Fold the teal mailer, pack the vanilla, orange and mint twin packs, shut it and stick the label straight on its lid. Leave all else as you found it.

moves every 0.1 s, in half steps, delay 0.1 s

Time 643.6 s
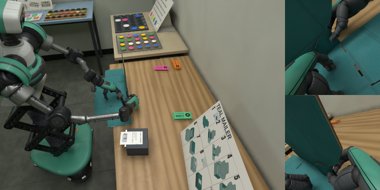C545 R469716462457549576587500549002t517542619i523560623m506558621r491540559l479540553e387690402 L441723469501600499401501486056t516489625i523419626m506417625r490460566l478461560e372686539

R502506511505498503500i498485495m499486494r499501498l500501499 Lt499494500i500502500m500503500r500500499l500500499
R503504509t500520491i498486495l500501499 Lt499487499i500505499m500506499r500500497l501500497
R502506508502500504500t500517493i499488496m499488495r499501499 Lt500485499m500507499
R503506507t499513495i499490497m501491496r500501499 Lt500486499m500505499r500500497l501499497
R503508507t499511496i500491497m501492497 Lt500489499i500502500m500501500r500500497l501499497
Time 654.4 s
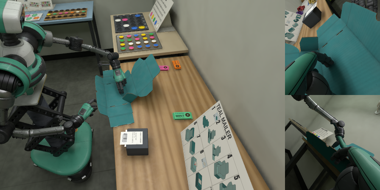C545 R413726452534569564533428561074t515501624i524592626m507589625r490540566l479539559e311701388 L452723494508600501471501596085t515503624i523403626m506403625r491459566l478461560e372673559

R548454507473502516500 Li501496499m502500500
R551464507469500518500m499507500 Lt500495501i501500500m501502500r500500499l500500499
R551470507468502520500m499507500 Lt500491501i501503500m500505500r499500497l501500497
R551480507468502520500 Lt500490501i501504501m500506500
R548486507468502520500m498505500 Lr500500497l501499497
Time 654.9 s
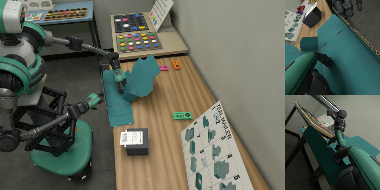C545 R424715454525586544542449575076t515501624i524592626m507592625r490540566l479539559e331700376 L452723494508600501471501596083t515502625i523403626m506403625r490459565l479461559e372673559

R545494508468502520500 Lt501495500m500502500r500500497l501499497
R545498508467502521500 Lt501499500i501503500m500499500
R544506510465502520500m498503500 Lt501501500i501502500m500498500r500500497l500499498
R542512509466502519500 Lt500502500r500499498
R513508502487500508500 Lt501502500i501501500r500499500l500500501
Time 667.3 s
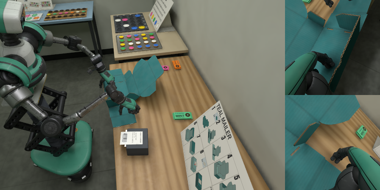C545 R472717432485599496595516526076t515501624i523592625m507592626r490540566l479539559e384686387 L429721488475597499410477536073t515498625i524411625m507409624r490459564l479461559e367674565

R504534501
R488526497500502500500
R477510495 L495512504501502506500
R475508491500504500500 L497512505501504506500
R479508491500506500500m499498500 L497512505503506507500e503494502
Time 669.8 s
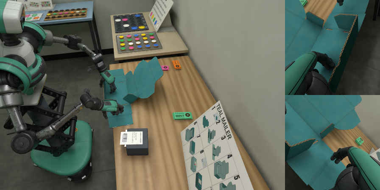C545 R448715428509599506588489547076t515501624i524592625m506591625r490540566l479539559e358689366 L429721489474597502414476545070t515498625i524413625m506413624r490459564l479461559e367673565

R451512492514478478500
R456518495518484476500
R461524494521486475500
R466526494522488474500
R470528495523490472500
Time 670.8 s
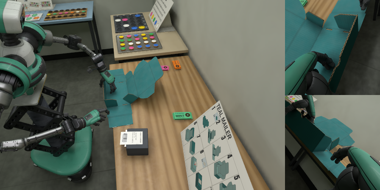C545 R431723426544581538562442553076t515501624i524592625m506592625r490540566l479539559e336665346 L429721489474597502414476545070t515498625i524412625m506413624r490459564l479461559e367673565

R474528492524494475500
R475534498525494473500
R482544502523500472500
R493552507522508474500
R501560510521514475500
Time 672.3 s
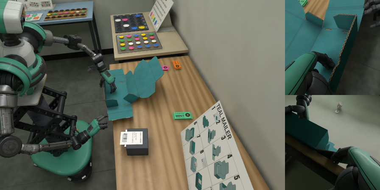C545 R436734430574541554533409525075t515501624i524592625m507590625r490540566l479539559e340688361 L429721489474597502414476545070t515498625i524412625m506413624r490459564l479461559e367673565

R508440503493476510500
R511442505491468511500i500501500
R513446506488466511500i500502500
R514448507489464510500i500503500m500499500
R517450507489464510500
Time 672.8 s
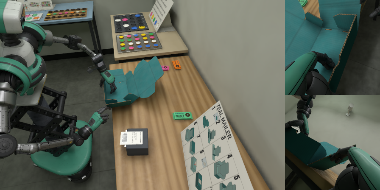C545 R438720432555552565533414540075t515501624i523590625m507593625r490540566l479539559e348672350 L429721489474597502414476545070t515498625i523412625m506413624r490459564l479461559e367673565

R519452510489464510500i501504500
R519456515488464507500
R517458521490462505500
R519460526490462505500
R521462530488464507500i500503500
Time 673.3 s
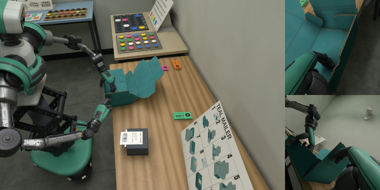C545 R441710435532560573523420556075t515501624i524592626m507592625r490540566l479539559e359662349 L429721489474597502414476545070t515498625i523412625m506413624r490459564l479461559e367673565

R520464535487464506500
R518470538486464503500
R518478543484464502500
R520488546482466502500i500501499
R524494551480468501500
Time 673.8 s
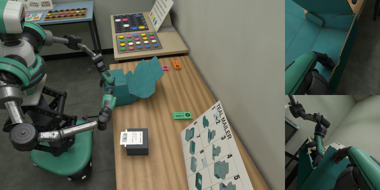C545 R444701445504571571503429571076t515501624i524593626m507592625r490540566l479539559e373663356 L429721489474597502414476545070t515498625i523412625m506413624r490459564l479461559e367673565

R526502555478470500500i500501499
R529512555475474498500
R529522547469480496500
R527530539467484495500
R520526525474490495500i500499500m499501500
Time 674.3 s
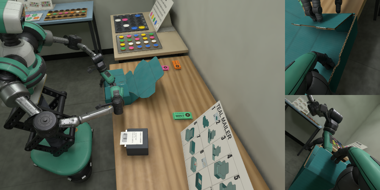C545 R450704456490585552484447583076t515501624i524593625m507591625r490540566l479539559e390664371 L429721489474597502414476545070t515498625i523412625m506413624r490459564l479461559e367673565

R510514511486496496500
hold
Ri500499501
Rm500499501
hold
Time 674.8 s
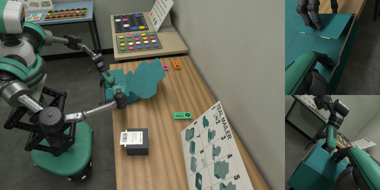C545 R452707458490589545480454587076t515501624i524592625m506593625r490540566l479539559e394662376 L429721489474597502414476545071t515498625i523412625m506413624r490459564l479461559e367673565

L496508502t500497500m500497501
L495494504501496506500t500493500i500503500m500499501r500500499l500499499
Rm500499500 L493480503502490504500r500500497l500500498
L489468502501480503500t500493500m500503500l500500497
L484454502500478500500t500503499i500497500m500499500r500500502l500500502
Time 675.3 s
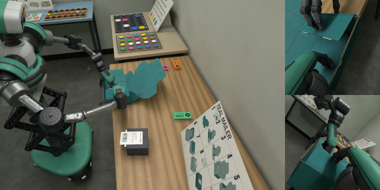C545 R452707458490589545480454587076t515501624i524591626m506593626r490540566l479539559e394662376 L428719489473596501412474540064t515492625i523414625m506412625r490459563l479461557e368672566

Rm500498500 L482430505499486502500r500501503l500500502
L487410513497492501500r500500502
L500410529492492497500t500502500r500500502l500500501
L515420543486486496500e483470537
L529430557478480493500e471474541
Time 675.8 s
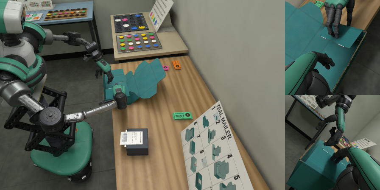C545 R452707458490589545480454587076t515501624i524591626m506593625r490540566l479539559e394662376 L426702492474596496408476530069t515495624i523411625m506411625r490460565l478461559e367668570

Rm500497500 L541436565475476491500e464480541
L545440570473474490500
R500502500 L545442570473474490500
L543442569475474491500
L543442569475474491500
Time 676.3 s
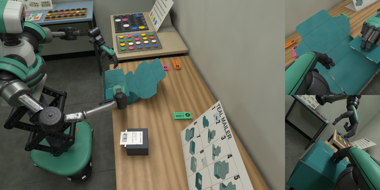C545 R452707458490589545480454587076t515501624i524591626m506592625r490540566l479539559e394662376 L437683509486594468401490512070t515496624i523411625m506410625r490460566l478461559e358663580

L543442569473474490500
L543442569473474490500
L543442569473474490500
Rm500497500 L537450560477478492500
L522470536487486494500
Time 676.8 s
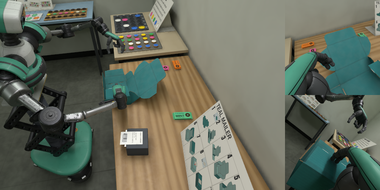C545 R452707458490589545480454587076t515501624i524591626m506592625r490540566l479539559e394662376 L449668526504584446400499491070t515496624i523411625m506410625r490460566l478461559e352660585

hold
hold
hold
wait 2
R498500499m499497500 B501500500
R494500498 B503500500
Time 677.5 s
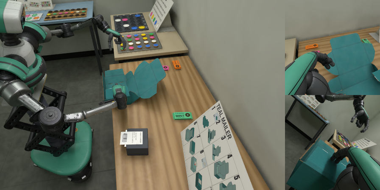C545 R452707458490589545480454587076t515501624i524591626m506592625r490540566l479539559e394662376 L451665528508582443401500487070t515496624i523411625m506410625r490460566l478461559e351659585

R489502498 B505500500
R487502498m500497500 B507500500
R483502496 B510500500
R479502496 B512500500
R476502496 B513500500
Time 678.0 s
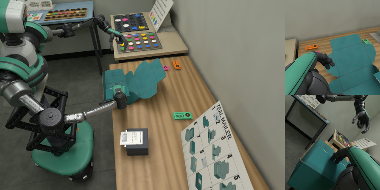C545 R452707458490589545480454587075t515501624i524591626m506591625r490540566l479539559e395662374 L453665529508582443401500487070t515496624i523411625m506410625r490460566l478461559e354660586

R474500495m500497500 B514500500
R470500495 B516500500
R470500495m500498500 B516500500
R470502495 B516500500
R470500495m500499500 B516500500
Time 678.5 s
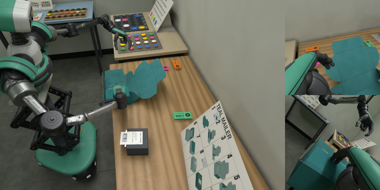C545 R453707458491589544480455587075t515501624i524591626m506591625r490540566l479539559e399661369 L461665530508582443401500487070t515496624i523411625m506410625r490460566l478461559e361660587

R469500496 B516500500
R472500496 B515500500
R476500496 B514500500
R479500496 B512500501
R479500499m500500501 B510500501
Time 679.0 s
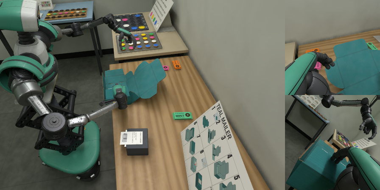C545 R453707458491589544480455587075t515501624i524591626m506591625r490540566l479539559e402660366 L469666531508582443401500487070t515496624i523411625m506410625r490460566l478461559e369660588

R484500499 B508500500
R488500500 B506500499
R494500498
hold
hold
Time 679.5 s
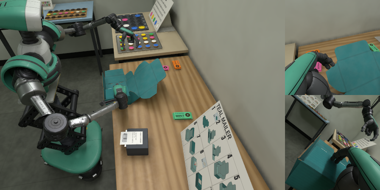C545 R453707459490589545480454587075t515501624i524591626m507591626r490540566l479539559e404660364 L473666532508582443401500487070t515496624i523411625m506410625r490460566l478461559e372660589

L501484513486496507500
Rm500500499 L508470524472492513500
L511460531465490517500
L511462531465490517500
L512470529466490516500
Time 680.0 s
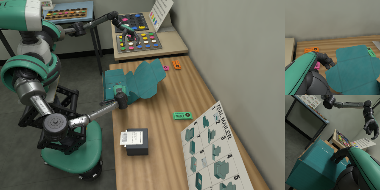C545 R453707458490589545480454587076t515501624i524591626m506592625r490540566l479539559e404660364 L474660535504573432402490483070t515496624i523411625m506410625r490460566l478461559e373659589

L518480524466490516500
L528502516466490516500
L538520511465488513500
R500500500m500499501 L548544503465486510500
L556556498464486508500
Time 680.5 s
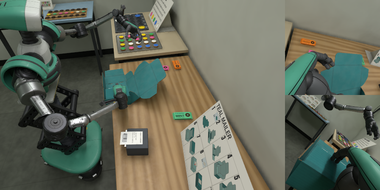C545 R453707458490589544480454587076t515501624i524591626m506592625r490540566l479539559e404659364 L479657540503549413406471481070t515496624i523411625m506410625r490460566l478461559e377661586

L559566493464486508500
L559566493465486510500
L560566492465486510500
L561566490466484509500
L563568481469486511500
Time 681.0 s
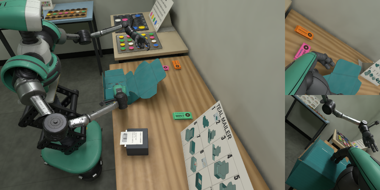C545 R453707458490589545480454587075t515501624i524591626m506592626r490540566l479539559e404659364 L495671539511519402412457482070t515496624i523411625m506410625r490460566l478461559e384670575

L560564470477488514500
Rm500499500 L551550455485492512500
L539532444495496508500
L526514438499498504500
L516500439
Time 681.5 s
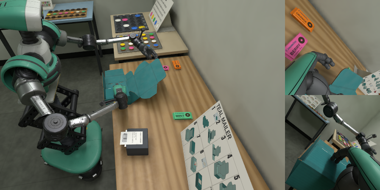C545 R453707458490589545480454587076t515501624i524591626m507592626r490540566l479539559e404659364 L508684531517502402418446484070t515496624i523411625m506410625r490460566l478461559e395672561

L498484448501500498500e493510503
Rm499498499 L484470463503500495500e480512520
L468460479505500492500e467514536
L458450487509502487500
Rm500499500 L450450489511504483500
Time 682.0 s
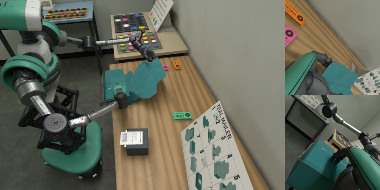C545 R453707458490589545480454587075t515501624i524591626m506592625r490540566l479539559e404659364 L508680518518504402417448483070t515496624i523411625m506410625r490460566l478461559e393674562

L447450489510506481500
Rm500499501 L444452490510506481500
L443456489510504481500
L441460488513504480500
L443464489512504482500
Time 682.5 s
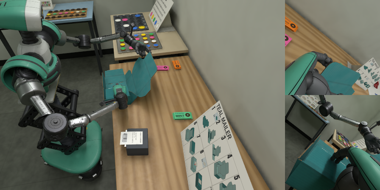C545 R453707458490589545480454587075t515501624i524591626m506592625r490540566l479539559e404659364 L494668515516511402409463481070t515496624i523410625m506410625r490460566l478461559e382676573

Rm501499500 L462476492506504487500
hold
hold
hold
hold
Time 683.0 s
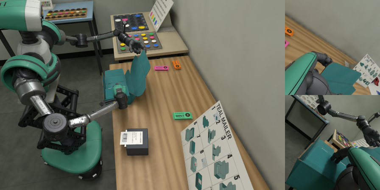C545 R453707458490589545480454587075t515501624i524591626m506592625r490540566l479539559e404659364 L486664514515515402406473481070t515496624i523410625m506410625r490460566l478461559e376677577

hold
R502502501 L503500502 B499500500
R506502502 L508500503 B497500500
R512502503 L511500502 B494500500
R517502504 L514498500 B492500500
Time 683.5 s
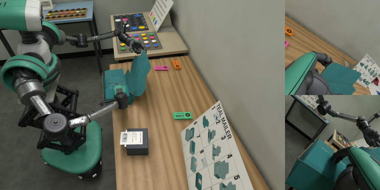C545 R453707458490589545480454587076t515501624i524592626m507592625r490540566l479539559e403660364 L486664514515515402406473481070t515496624i523411625m506410625r490460566l478461559e376677577

R519502503m499498501 L519498503 B489500500
R524502504 L524498504 B488500500
R528502504 L526500505 B486500500
R530502505 L528500504 B485500500
R532502506 L533500505 B484500500
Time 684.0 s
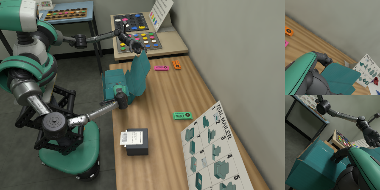C545 R453707458490589545480454587076t515501624i524591626m507593626r490540566l479539559e401661367 L486664514515514402406473482070t515496624i523411625m506410625r490460566l478461559e375676573

R532502506m499497500 L531498504 B484500500
R533502505 L532500506 B484500500
R533502505 L532500506 B484500500
R530502505m500497500 L530498505 B485500500
R528502504 L527500503 B486500500
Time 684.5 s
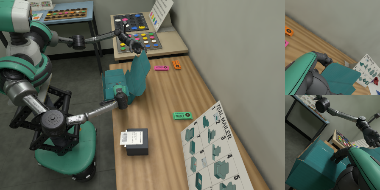C545 R453707458490589545480454587076t515501624i524591626m506593626r490540566l479539559e398662372 L486664514515514402406473482070t515496624i523411625m506410625r490460566l478461559e374674567

R526502505 L524500504 B487500500
R521502504 L521500504 B489500500
R515502503m500497500 L515500503 B491500500
R512502500 L511500502 B494500500
R509502501 L507500500
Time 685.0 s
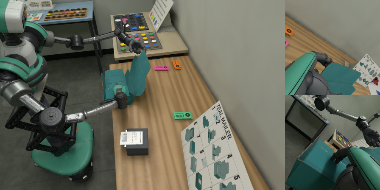C545 R453707458490589545480454587075t515501624i524591626m506592625r490540566l479539559e395662376 L486664514515515402406473481070t515496624i523411625m506410625r490460566l478461559e373672562

Rm501497500 L504500501
R502502501
hold
hold
R500500500500500500500 L472488496505500492500
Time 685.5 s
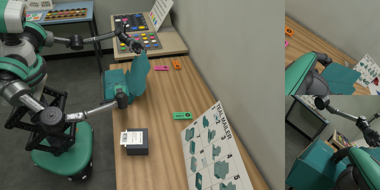C545 R453707458490589545480454587075t515501624i524591626m507592625r490540566l479539559e395662376 L486664514515515402406473481070t515496624i523411625m506410625r490460566l478461559e373671561

Rm499497500 L446480491511502483500
L429476487513502480500
L428478486513502480500
L429482484512502482500
R500500500m500499500 L429486484512502482500
